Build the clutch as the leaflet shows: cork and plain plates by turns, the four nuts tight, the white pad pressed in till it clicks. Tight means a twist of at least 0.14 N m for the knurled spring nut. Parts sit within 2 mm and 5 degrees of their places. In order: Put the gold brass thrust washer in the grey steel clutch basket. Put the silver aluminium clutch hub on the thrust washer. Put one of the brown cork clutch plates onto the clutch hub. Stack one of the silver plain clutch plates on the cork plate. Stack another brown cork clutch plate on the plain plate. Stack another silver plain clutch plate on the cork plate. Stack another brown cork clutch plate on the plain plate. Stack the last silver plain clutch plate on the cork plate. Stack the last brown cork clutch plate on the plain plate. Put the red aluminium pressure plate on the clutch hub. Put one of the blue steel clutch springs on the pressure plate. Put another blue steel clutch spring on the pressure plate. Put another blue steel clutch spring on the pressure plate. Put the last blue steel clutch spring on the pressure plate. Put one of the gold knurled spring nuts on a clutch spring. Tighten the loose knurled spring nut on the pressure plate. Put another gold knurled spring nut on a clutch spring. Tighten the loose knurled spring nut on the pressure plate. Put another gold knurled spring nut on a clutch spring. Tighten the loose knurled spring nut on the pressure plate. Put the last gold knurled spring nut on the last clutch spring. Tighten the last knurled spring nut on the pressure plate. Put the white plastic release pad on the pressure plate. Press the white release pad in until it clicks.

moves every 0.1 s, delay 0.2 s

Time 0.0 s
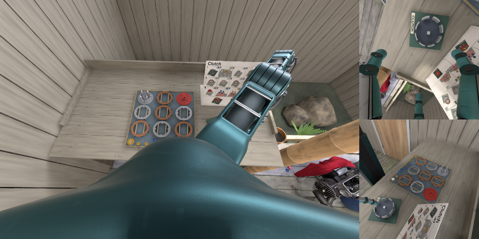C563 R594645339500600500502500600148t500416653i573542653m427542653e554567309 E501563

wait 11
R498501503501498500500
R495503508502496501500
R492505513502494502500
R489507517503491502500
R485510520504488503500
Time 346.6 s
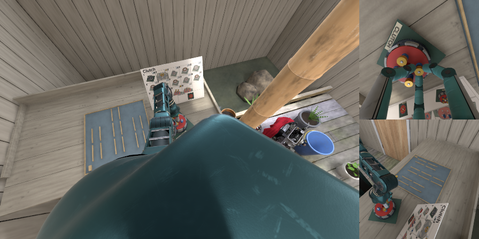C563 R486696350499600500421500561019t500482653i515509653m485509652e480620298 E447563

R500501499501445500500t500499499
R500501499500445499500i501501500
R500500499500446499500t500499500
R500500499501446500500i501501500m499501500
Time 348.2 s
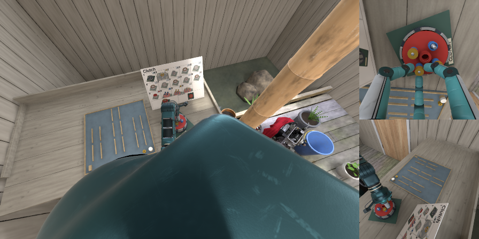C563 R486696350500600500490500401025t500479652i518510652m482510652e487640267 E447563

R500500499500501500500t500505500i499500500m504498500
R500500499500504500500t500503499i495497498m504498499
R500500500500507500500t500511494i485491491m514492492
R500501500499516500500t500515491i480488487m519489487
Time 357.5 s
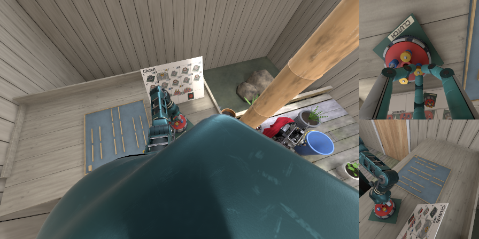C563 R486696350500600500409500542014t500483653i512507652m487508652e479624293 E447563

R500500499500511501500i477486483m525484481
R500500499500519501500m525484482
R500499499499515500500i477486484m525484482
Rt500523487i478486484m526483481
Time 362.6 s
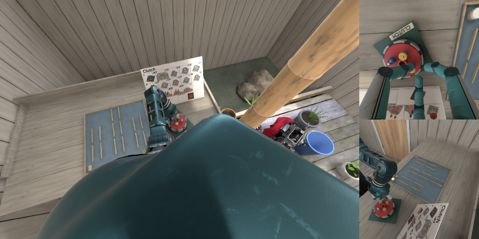C563 R481689344499600500403499523027t500478652i519511652m481511652e478631284 E447563

R472508469500472501500
R478510475500471501500
R481509479500470500500
R482508480500470500500
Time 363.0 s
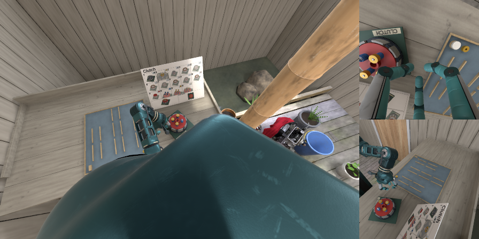C563 R467692329500600500401500484027t500478652i519511652m481511652e476639266 E447563

R482507480500470501500
R482506480500470501500
R482505481500470500500
R482505481500470500500
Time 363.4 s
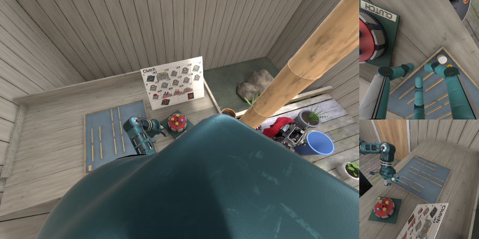C563 R459696320500600500419500442027t500478652i519511652m481511652e479642254 E447563

R483505481500470501500
R483505480500471501500
R482506480500471500500
R482507481500470500500
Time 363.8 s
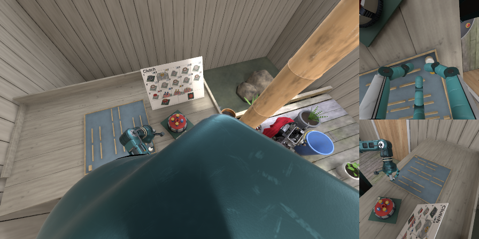C563 R451698312500600500453500412027t500478652i519511652m481511652e484644244 E447563

R484510483499471501500
R487512485499473501500
R492513490500479501500
R496512495500486501500
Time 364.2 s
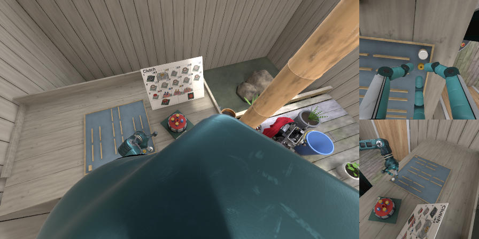C563 R444701304501600500496500400027t500478652i519511652m481511652e488644239 E447563

R498507499500493501500
hold
R500500500
hold
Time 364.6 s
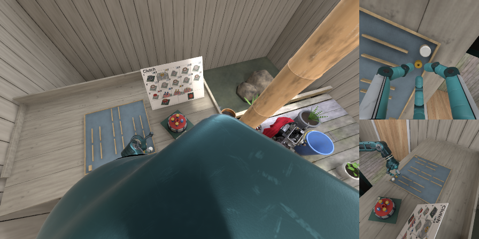C563 R441706301500600500519500402027t500478652i519511652m481511652e490644236 E447563

R500502500
R500509500
R500516500
R500518501
R500516501
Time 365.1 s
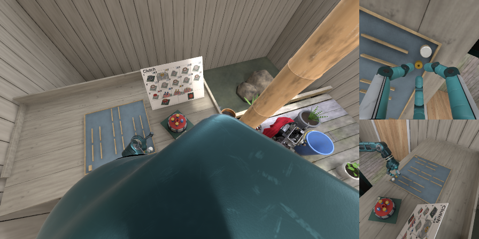C563 R441707301500600500519500402027t500478652i519511652m481511652e491644236 E447563

R500509500
hold
hold
Rt500504500i497498500m504498500
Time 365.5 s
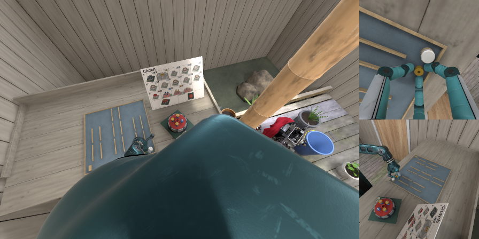C563 R441714301500600500519500402027t500478652i519511652m481511652e490644237 E447563

hold
Rt500505500i497498500
Rt500504500i497498500m504498500
Rt500505500i497498500m504498500
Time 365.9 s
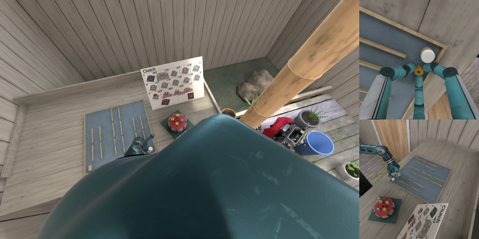C563 R441714301500600500519500402021t500482652i516509652m484509652e490644237 E447563

Rt500501500i499500500m501500500
Rt500503498i496497497m505497497
Rt500507496i491495495m509495495
Rt500509495i489494494m511494494
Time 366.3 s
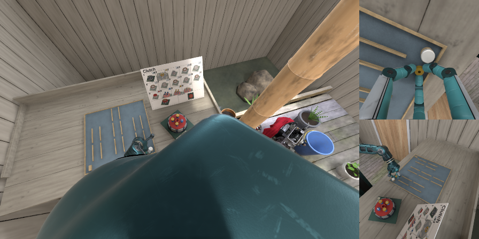C563 R441713301499600500519500402018t500483653i515509653m485509653e490644237 E447563

Rt500508496
R500495500
R500485500
R501476501500501500500
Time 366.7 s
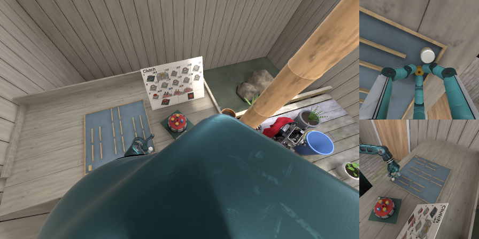C563 R441714301500600500519500402016t500484652i514508651m486508652e490644237 E447563

R504470503500503500500
R510473508500504500500
R519481515500505500500
R528489522500506499500
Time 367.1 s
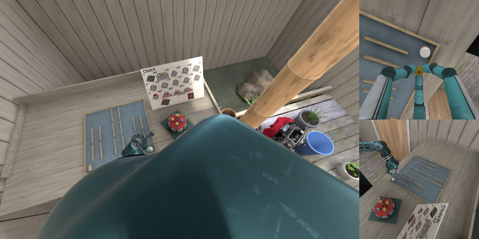C563 R443703302499600500516500401016t500484652i514508651m486508652e491644236 E447563

R534492529500507499500
R537492531500508500500
R539491532500508500500
R539488531500508499500
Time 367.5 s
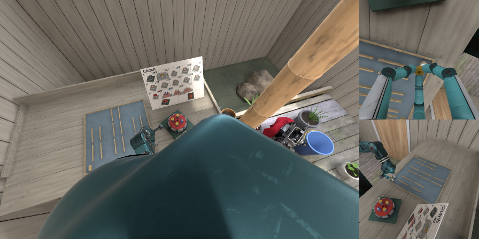C563 R455698312500600500506500400016t500484652i514508651m486508652e489644237 E447563

R537484530500508499500
R537485529500508499500
R538491530501508499500
R539497531501508499500
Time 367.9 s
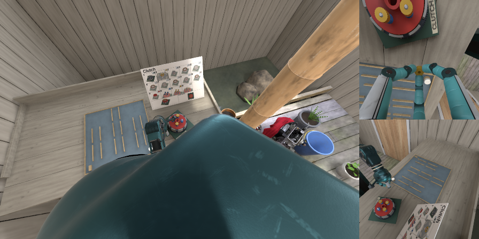C563 R472692325499600499494499400016t500484652i514508651m486508652e487644243 E447563

R539499532500508499500
R538499531500508500500
R537500530501508500500
R532500525501507499500
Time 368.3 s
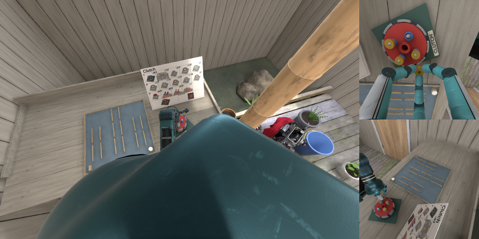C563 R489691339500600499482499402016t500484652i514508651m486508652e487643255 E447563

R523500518500505499500
R513500510
R505500504
hold
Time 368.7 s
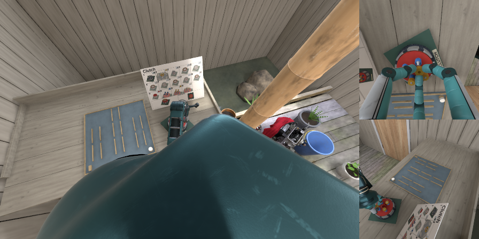C563 R501691349500600499473499404016t500484652i514508651m486508652e490640266 E447563

hold
hold
hold
R500501500
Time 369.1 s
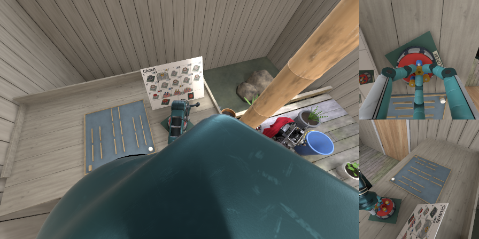C563 R502691349500600500473500404016t500484652i514508651m486508652e491639267 E447563

R500503500
R500505500
R500506500
R500506500
R500506500
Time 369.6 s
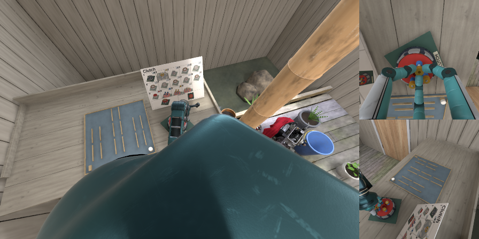C563 R502693349500600500473500404016t500484652i514508651m486508652e491640267 E447563

R500506500
R500505500
hold
hold
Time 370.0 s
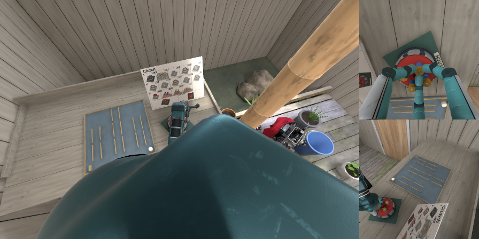C563 R502695349500600500473500404016t500484652i514508651m486508652e491640267 E447563

R500501500500509500500
R500501500500519500500
R499501500500533500500
R499501500500545500500
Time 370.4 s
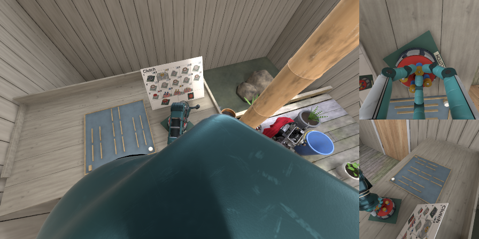C563 R502695349500600500465500406016t500484652i514508651m486508652e490639267 E447563

R499501500500550500500
R499501500500551500500
R499501500499552500500
R499501500499552500500
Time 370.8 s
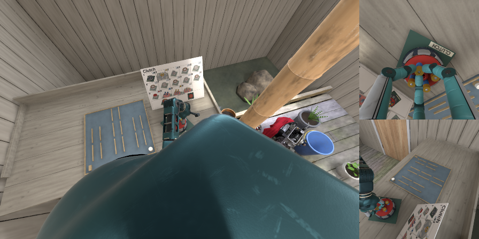C563 R502695349499600501415500447016t500484652i514508651m486508651e488637273 E447563

R499501500499552500500
R499500501499552500500
R499500501499552500500
R499501500499552500500
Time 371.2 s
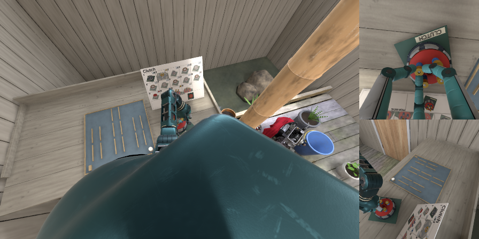C563 R502696349500600501402499522016t500484652i514508651m486508651e486631285 E447563

R499500500499552501500
R499500500499548501500i492494496
R500500500499530501500
R500500500499511501500
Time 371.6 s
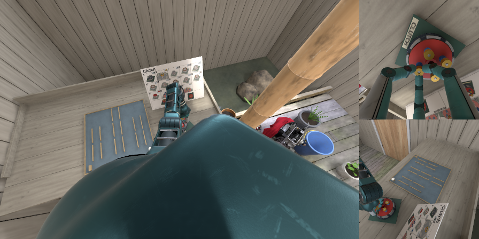C563 R502696349501600501445500584016t500484652i514508651m486508651e489620299 E447563

hold
R499500500
Rt500506498i493495497m507496497
R499501500500499500500t500502499i498498499m502499499
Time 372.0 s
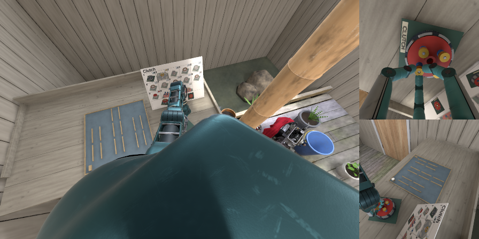C563 R502695349500600500461500592016t500484652i514508651m486508651e491614304 E447563

R499501500500494500500t500499500i501500500m499500500
R499501500500477500500t500499500i501501500
R499501500500459500500t500498500i502501500m499501500
R499500500500451500500
